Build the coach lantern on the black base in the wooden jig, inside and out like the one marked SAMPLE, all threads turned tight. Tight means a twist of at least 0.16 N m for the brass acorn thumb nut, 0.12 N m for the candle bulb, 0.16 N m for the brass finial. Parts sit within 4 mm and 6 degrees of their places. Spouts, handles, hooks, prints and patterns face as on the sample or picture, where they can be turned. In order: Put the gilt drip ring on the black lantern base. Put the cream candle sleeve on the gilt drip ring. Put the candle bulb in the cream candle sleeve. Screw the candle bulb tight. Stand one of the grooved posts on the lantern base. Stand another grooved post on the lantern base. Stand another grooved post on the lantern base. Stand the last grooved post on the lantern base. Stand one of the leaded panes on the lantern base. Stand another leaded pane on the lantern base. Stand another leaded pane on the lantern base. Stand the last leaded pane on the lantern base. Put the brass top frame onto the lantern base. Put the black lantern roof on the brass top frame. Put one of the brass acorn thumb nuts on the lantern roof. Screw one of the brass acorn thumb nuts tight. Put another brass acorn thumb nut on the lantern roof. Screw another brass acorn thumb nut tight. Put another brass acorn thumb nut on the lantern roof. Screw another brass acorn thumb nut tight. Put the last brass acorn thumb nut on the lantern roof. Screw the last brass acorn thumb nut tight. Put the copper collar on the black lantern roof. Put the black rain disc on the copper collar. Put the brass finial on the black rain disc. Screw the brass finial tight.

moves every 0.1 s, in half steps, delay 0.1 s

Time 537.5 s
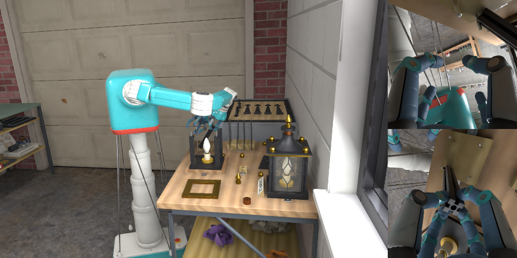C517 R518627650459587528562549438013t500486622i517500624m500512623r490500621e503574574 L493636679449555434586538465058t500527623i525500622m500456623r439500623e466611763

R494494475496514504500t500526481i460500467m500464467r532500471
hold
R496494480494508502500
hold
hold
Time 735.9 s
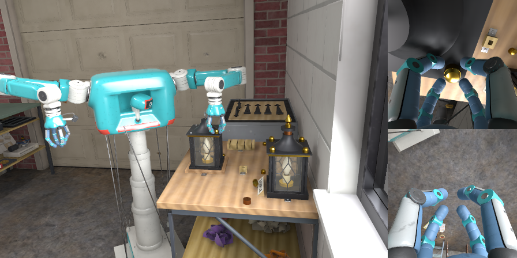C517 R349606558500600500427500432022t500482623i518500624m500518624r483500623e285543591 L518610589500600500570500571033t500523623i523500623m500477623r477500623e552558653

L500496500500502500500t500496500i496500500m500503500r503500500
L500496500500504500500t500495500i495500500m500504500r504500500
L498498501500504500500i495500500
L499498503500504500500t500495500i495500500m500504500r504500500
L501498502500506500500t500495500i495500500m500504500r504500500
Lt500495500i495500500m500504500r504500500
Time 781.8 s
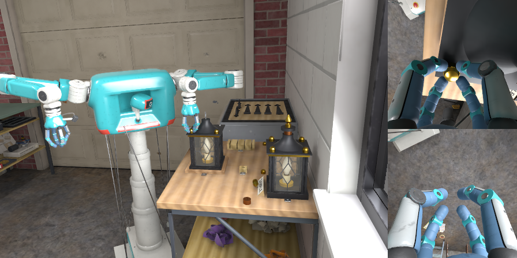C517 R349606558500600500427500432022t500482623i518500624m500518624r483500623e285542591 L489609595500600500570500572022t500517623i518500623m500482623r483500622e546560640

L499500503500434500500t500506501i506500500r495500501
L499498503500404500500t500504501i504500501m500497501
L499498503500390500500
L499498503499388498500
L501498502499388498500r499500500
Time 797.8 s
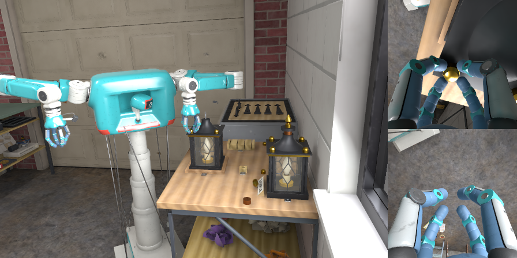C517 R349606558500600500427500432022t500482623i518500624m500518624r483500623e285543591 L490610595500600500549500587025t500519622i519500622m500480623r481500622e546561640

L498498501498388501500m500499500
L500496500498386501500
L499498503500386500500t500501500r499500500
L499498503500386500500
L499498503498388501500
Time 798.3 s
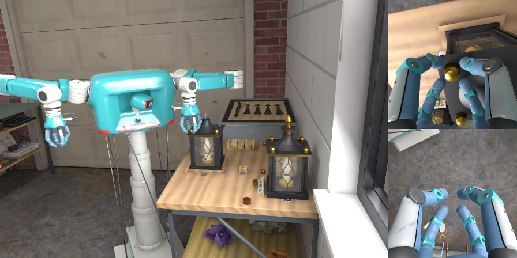C517 R349606558500600500427500432022t500482623i518500624m500518624r483500623e285543591 L489610595500600500451500587032t500523623i524500623m500477623r477500623e546560640

L500498500498388501500e501492502
L501498502500386500500
L501496502500386500500
L499498503500386500500
L500498500499388498500
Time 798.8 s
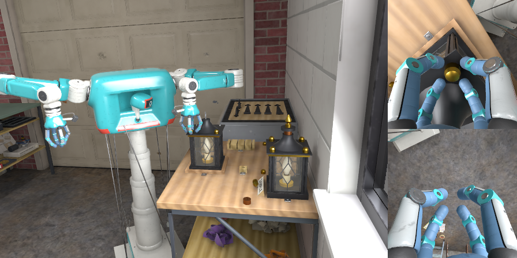C517 R349606558500600500427500432022t500482623i518500624m500518624r483500623e285543591 L489610595500600500400500501033t500523623i524500623m500477623r477500623e547559640

L500498500499388498500
L499496503500388500500e501492502
L499496503498386501500
L499496503497386499500
L500498500500386500500
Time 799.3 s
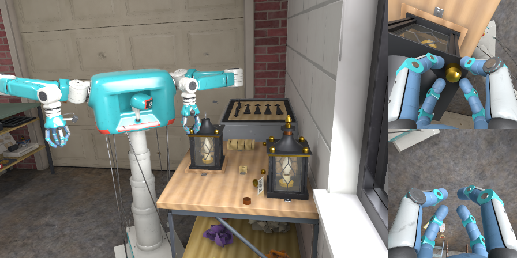C517 R349606558500600500427500432022t500482623i518500624m500518624r483500623e285543591 L489610595500600500449500414033t500523623i524500623m500477623r477500623e546558640

L500498500500386500500
L499498503500388500500e501488502
L499498503500388500500
L501496502500386500500
L500498500499386498500
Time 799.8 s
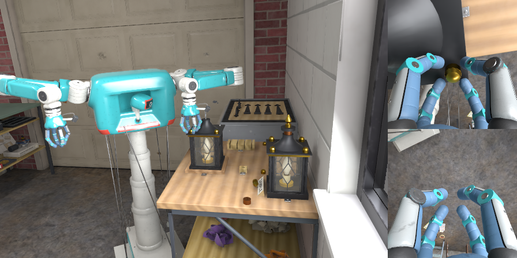C517 R349606558500600500427500432022t500482623i518500624m500518624r483500623e285543591 L489610595500600500548500412033t500523623i524500623m500477623r477500623e546556641

L500498500499388498500
L498496501498388501500
L499496503498388501500
L499498503500398500500
L500498500500416500500
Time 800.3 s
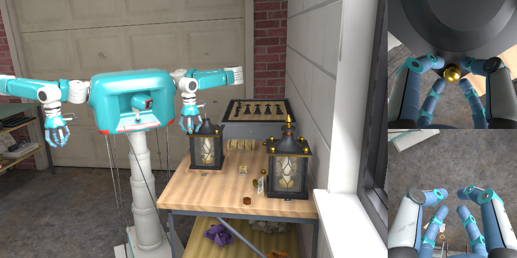C517 R349606558500600500427500432022t500482623i518500624m500518624r483500623e285543591 L489610595500600500600500497033t500523623i524500623m500477623r477500623e546555641

L500496500500450500500
hold
hold
hold
L498498501500502500500t500495500i495500500m500504500r504500500
L498498501500504500500
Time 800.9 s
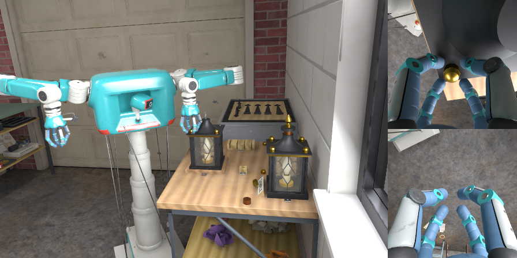C517 R349606558500600500427500432022t500482623i518500624m500518624r483500623e285543591 L489610595500600500593500536033t500523623i524500623m500477623r477500623e546555641

L499498503500504500500t500495500i495500500m500505500r504500500
L501498502500504500500t500495500i494500500m500505500r505500500
L501498502500504500500t500495500i494500500m500505500r505500500
L501498502500504500500t500495500i494500500m500505500r505500500
L501498502500504500500t500500499i499500499m500500499r503500500
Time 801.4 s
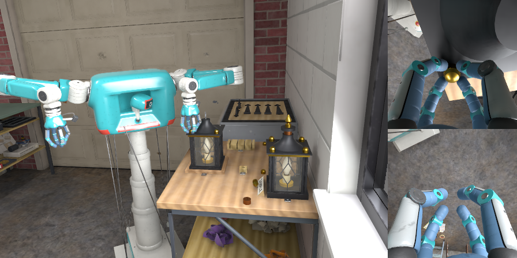C517 R349606558500600500427500432022t500482623i518500624m500518624r483500623e285543591 L489610595500600500594500533021t500516623i517500624m500482623r482500623e546555641

L498498501500510500500t500489494i483500491m500517491r516500492
L498498501500532500500t500479486i469500478m500531479r529500479
L498498501500560500500t500475483i465500473m500535474r533500474
L498496501500586500500t500481488i472500480m500529481r528500481e500496500
L498496501500604500500t500479487i470500478m500532477r531500478
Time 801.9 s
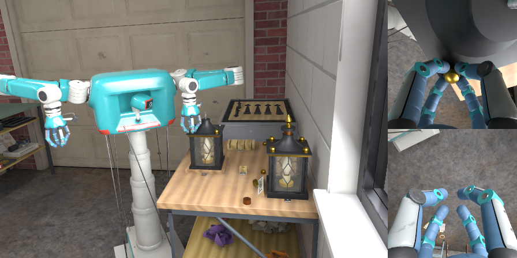C517 R349606558500600500427500432022t500482623i518500624m500518624r483500623e285543591 L490610595500600500600500509016t500513622i514500623m500483623r485500622e546556640

L496496501500612500500t500477484i468500474m500536472r534500473
L496496501500614500500t500475482i465500471m500538469r537500469
L496496501500614500500
L497496503500616500500m500538468
L495494504500614500500
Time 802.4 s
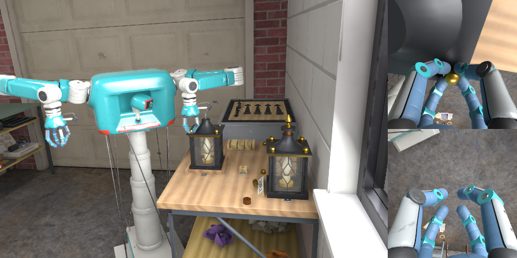C517 R349606558500600500427500432022t500482623i518500624m500518624r483500623e285544591 L490610595500600500562500421015t500512622i512500622m500483623r484500623e546557640

L496494506502614499500
L498496505502614499500
L498494507500614500500e501500502
L498494507500614500500
L500496506502614499500i467499472m499538468r537499469
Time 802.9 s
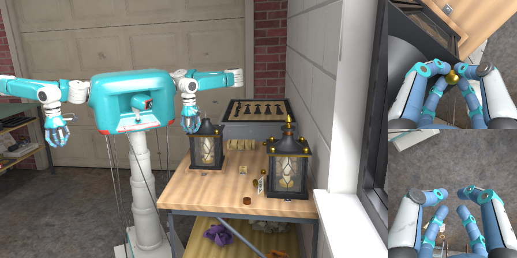C517 R349606558500600500427500432022t500482623i518500624m500518624r483500623e285543591 L489610594500600500463500407015t500512622i512500622m500483623r484500623e546558640

L502494506502612499500
L503494508502612499500
L505494507500614500500
L504494505500614500500i467499472m499538468r537499469e501498502
L506494504500612500500i467499472m499538468r537499468
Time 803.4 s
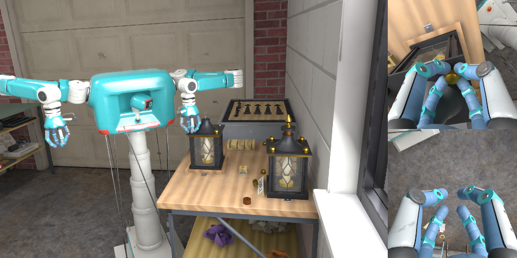C517 R349606558500600500427500432022t500482623i518500624m500518624r483500623e285543591 L489611595500600500401500486015t500512622i512500622m500483623r484500623e546559640

L506494504500614500500t499476483i467499472m499538468r537499468
L508494504501614497500i467498472m498538468r537499468
L507494502499614498500i467498472m498538468r537498468
L507494502500614500500i466498472m498538468r537498468
L504494501500610500500t499476483i466498472m498538468r537498468
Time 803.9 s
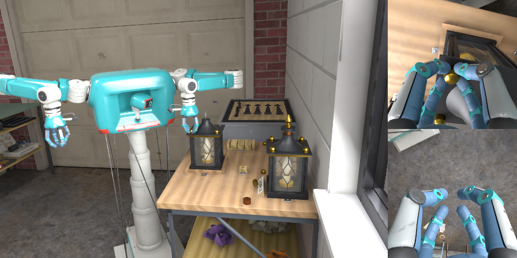C517 R349606558500600500427500432022t500482623i518500624m500518624r483500623e285543591 L489611595500600500438500578016t500512622i513500622m500483623r484500622e546560640

L503494501500598500500t499476483i465498471m498537468r536498469
L501492502500580500500i465498470m498536469r535498469
L501492502500546500500i465498471m498537469r535498469
L500492500499518498500i465498471m498537469r535498470
Li465498471m498537469r535498470
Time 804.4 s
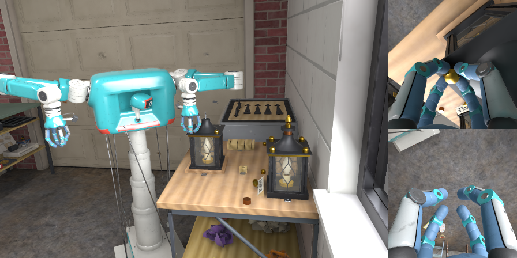C517 R349606558500600500427500432022t500482623i518500624m500518624r483500623e285543591 L489611595499600500509500600015t500513622i514500622m500485622r486500622e546561640

Li465498471m498537469r535498470
Lt500481488i471498480m498530479r529498479
Lt500493497i489499495m499512495r511499495
Lt500501500i501500500m500499500r499500500
Lt500502500i502500500m500498500r498500500
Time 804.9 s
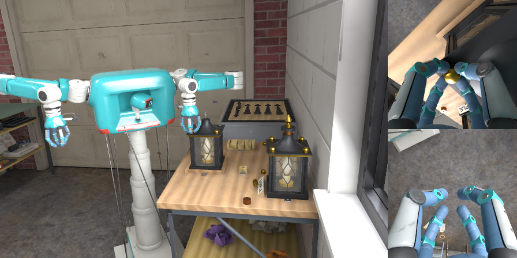C517 R349606558500600500427500432022t500482623i518500624m500518624r483500623e285543591 L489611595500600500510500599016t500514623i515500623m500484623r485500622e546561640

Lt500503499i502500499m500497499r497500499
L501496502t500503499i503500499m500497499r497500499
Lt500507499i508500499m500494500r493500500
Lt500507501i508500500r494500501
Lt500505501i505500501
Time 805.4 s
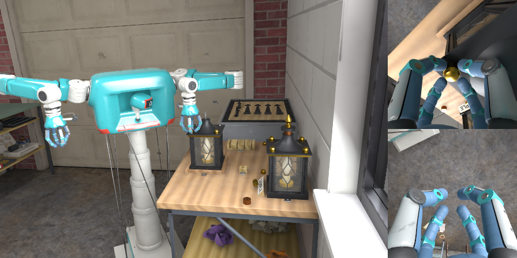C517 R349606558500600500427500432022t500482623i518500624m500518624r483500623e285543591 L489610595500600500511500599028t500521622i521500622m500479622r479500622e546561640

hold
L499496503
L499482503
L500466500
L500450500500494500500
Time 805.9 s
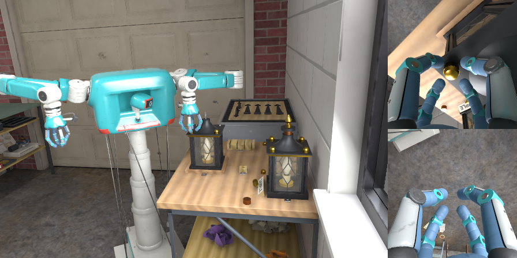C517 R349606558500600500427500432022t500482623i518500624m500518624r483500623e285543591 L489608595500600500511500599034t500524623i524500623m500476623r477500623e546560640

L501440502501488502500e499460504
L505434507500480500500e501458508
L510432509500474500500
L512436510500472500500
L517444513500472500500
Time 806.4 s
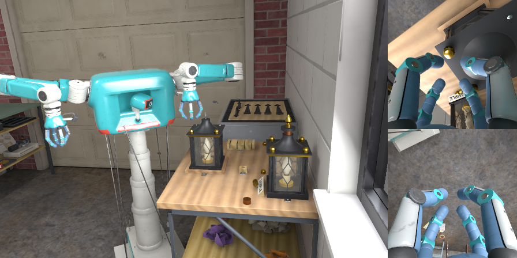C517 R349606558500600500427500432022t500482623i518500624m500518624r483500623e285543591 L491592596500600500495500600034t500524623i524500623m500476623r477500623e546551642

L521452516500472500500
L526460520500470500500
L532470525500470500500
L535478528500472500500
L539488531500472500500
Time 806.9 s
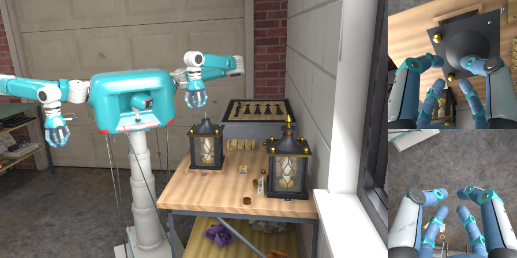C517 R349606558500600500427500432022t500482623i518500624m500518624r483500623e285543591 L498582601500600500468500595034t500524623i524500623m500476623r477500623e549545649

L543496531500470500500
L548504534500472500500
L552512539500472500500
L558522543500470500500
L564530547499470498500
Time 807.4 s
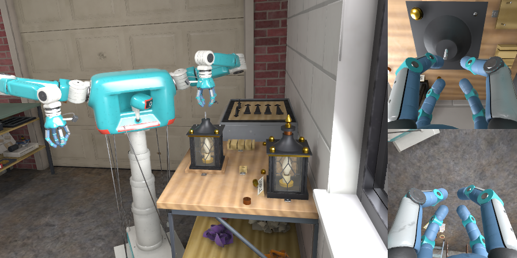C517 R349606558500600500427500432022t500482623i518500624m500518624r483500623e285543591 L511583610499600500444500583034t500524623i524500623m500476623r477500623e554544665

L572538553501472497500
L575540556502472499500
L578542557500472500500
L578544557500472500500
L578544557500472500500
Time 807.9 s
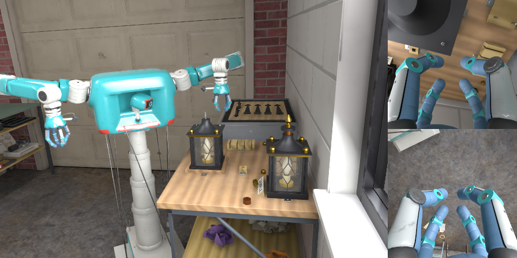C517 R349606558500600500427500432022t500482623i518500624m500518624r483500623e285543591 L531594624500600500424500565034t500524623i524500623m500476623r477500623e554542691

L580542556500470500500
L580542556499470498500
L578544557499472498500
L578544557500472500500e479488537
L577542555500472500500
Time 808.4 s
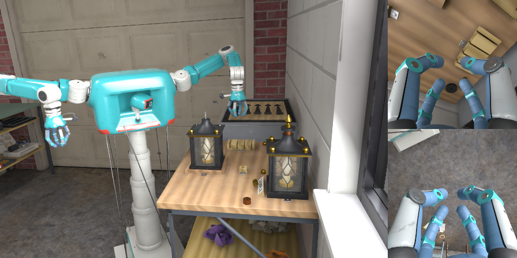C517 R349606558500600500427500432022t500482623i518500624m500518624r483500623e285543591 L552607639500600500409500542034t500524623i524500623m500476623r477500623e547535708

L579542554500470500500
L578544557500470500500
L575544554500472500500
L570546552501472497500
L563548545501472497500
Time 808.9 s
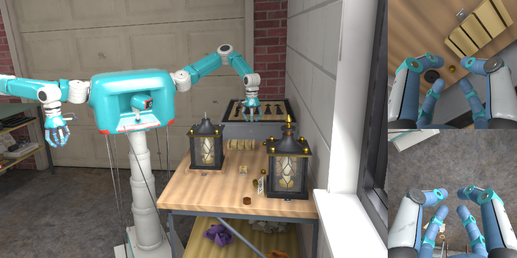C517 R349606558500600500427500432022t500482623i518500624m500518624r483500623e285543591 L573619653500600500401500516034t500524623i524500623m500476623r477500623e544534713

L557550541500470500500
L551552537500470500500
L546552534499472498500
L537554527499472498500
L531554521500470500500
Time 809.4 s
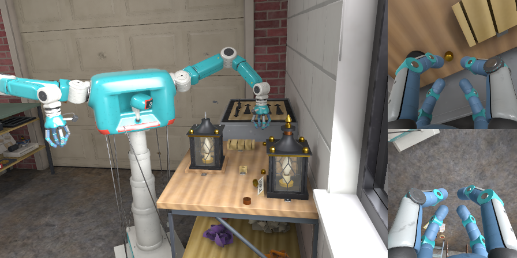C517 R349606558500600500427500432022t500482623i518500624m500518624r483500623e285543591 L588634663500600500401500489034t500524623i524500623m500476623r477500623e548538709

L523556517500470500500
L515556514499472498500
L509548507499478498500
L503536503500484500500
L501518502500490500500
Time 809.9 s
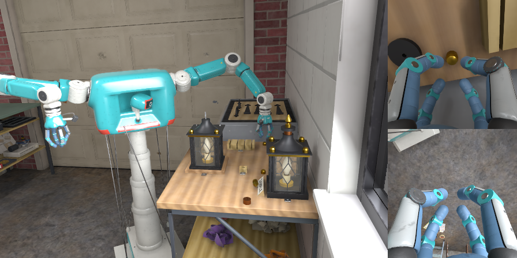C517 R349606558500600500427500432022t500482623i518500624m500518624r483500623e285543591 L592648667500600500406500465034t500524623i524500623m500476623r477500623e552546704

hold
hold
hold
L500510500
L499524498
L499530498
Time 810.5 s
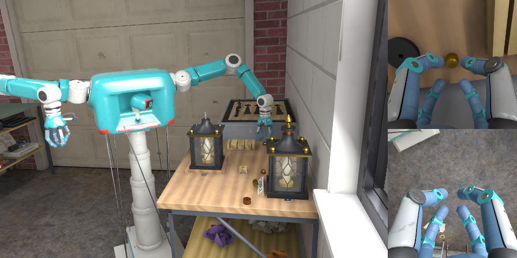C517 R349606558500600500427500432022t500482623i518500624m500518624r483500623e285543591 L592651667500600500407500462034t500524623i524500623m500476623r477500623e553548703

L500528500
L499524503
L499516503
L500508500
hold
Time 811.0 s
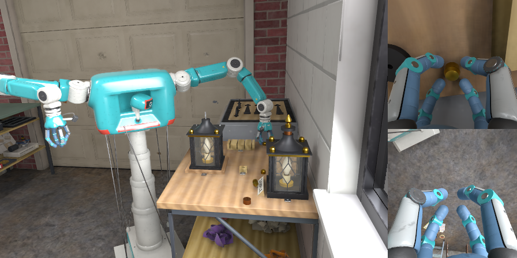C517 R349606558500600500427500432022t500482623i518500624m500518624r483500623e285543591 L592658667500600500407500462034t500524623i524500623m500476623r477500623e554552701

hold
hold
Lt500495500i494500499m500504500r504500500
hold
Lt500495500i495500500m500504500
Lt500495500i496500500m500504500r504500500
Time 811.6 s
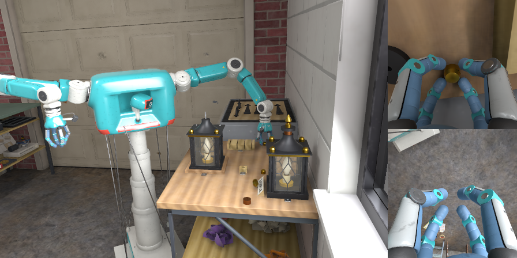C517 R349606558500600500427500432022t500482623i518500624m500518624r483500623e285543591 L592659666500600500407500462027t500520623i520500623m500479623r479500623e554553701

Lt500495500i496500500m500504500r504500500
Lt500495500i495500500m500504500r504500500
Lt500495500i495500500m500504500r504500500
Lt500500499i495500500m500499500r499500500
Lt500495497i493500497m500508497r507500497
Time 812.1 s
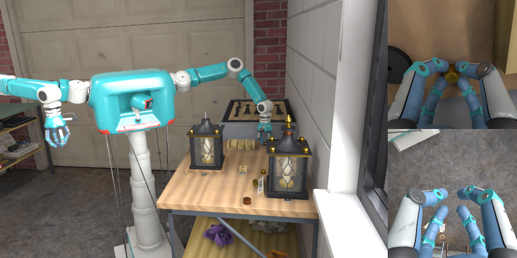C517 R349606558500600500427500432022t500482623i518500624m500518624r483500623e285543591 L592659666500600500407500462019t500514624i516500624m500482624r483500623e554553701

Lt500487492i482500489m500520489r519500489
Lt500479487i473500480m500529481r529500481
Lt500479487i472500479m500530479r530500480
L498490501500498500500i473500480m500529480
L498476501500494500500
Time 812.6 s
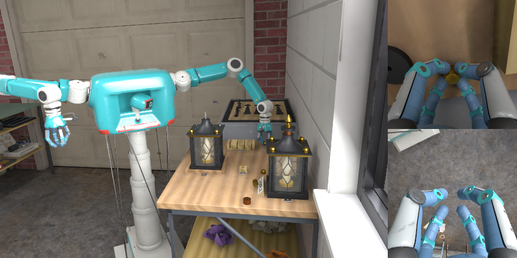C517 R349606558500600500427500432022t500482623i518500624m500518624r483500623e285543591 L592659666500600500407500462015t500513622i513500622m500484622r485500622e554553701

L497462499500486500500r528500481
L497456497500474500500
L494456496500466500500
L490458495500464500500
L487460492500464500500
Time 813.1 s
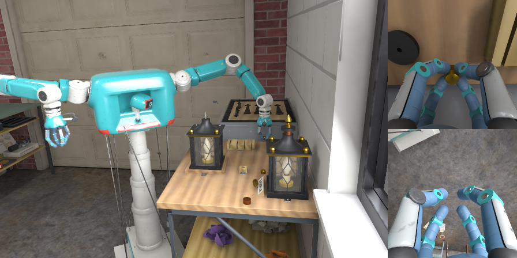C517 R349606558500600500427500432022t500482623i518500624m500518624r483500623e285543591 L591649666500600500417500444015t500513622i513500622m500484622r485500622e553548703

L485460488500464500500
L480462486500462500500
L478466485500462500500
L477468483500464500500
L472472482500464500500
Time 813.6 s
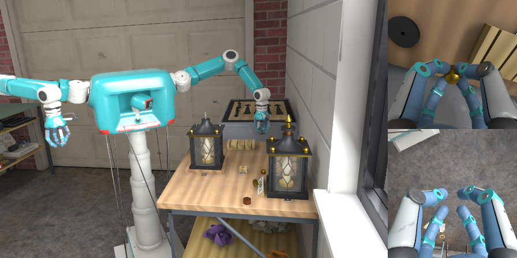C517 R349606558500600500427500432022t500482623i518500624m500518624r483500623e285543591 L586640662500600500441500419015t500513622i513500622m500484622r485500622e550542707

L472474480500462500500
L472476480500462500500
L469478479500464500500
L468478477499464498500
L469478479499462498500
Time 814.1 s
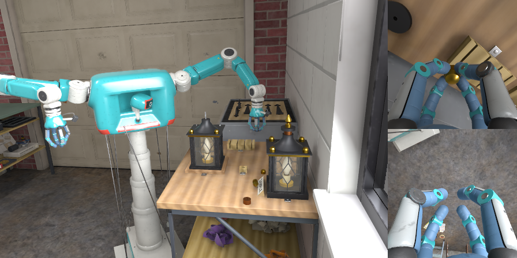C517 R349606558500600500427500432022t500482623i518500624m500518624r483500623e285543591 L578634657500600500471500404015t500513622i513500622m500484622r485500622e548539708

L469478479498462501500
L469480479498464501500
L469480479500464500500
L469478479500462500500m499528481
L471478479500462500500m499528481
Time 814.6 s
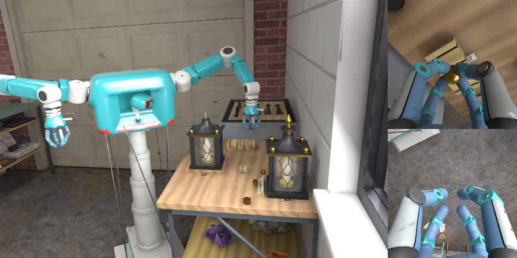C517 R349606558500600500427500432022t500482623i518500624m500518624r483500623e285543591 L570628651500600500505500400015t500513622i513500622m500484622r485500622e547537709

L471478479500462500500m499528481
L468478477500464500500m499529481
L468478477500464500500m499529481
L469480479500462500500m499529481
L469478479500462500500m498528481
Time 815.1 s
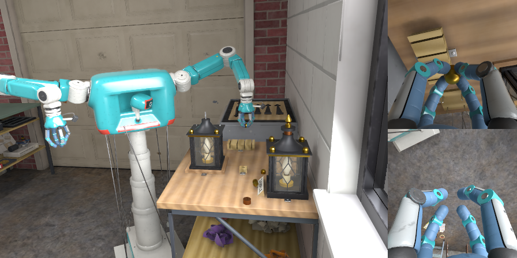C517 R349606558500600500427500432022t500482623i518500624m500518624r483500623e285543591 L562623645500600500539500408015t500513622i513500622m500484622r485500622e547537708

L469478479500464500500m498528481
L470478477498464501500m498528481
L469480479500462500500m498528481
L469478479500462500500m498528481
L469478479500464500500m498528481
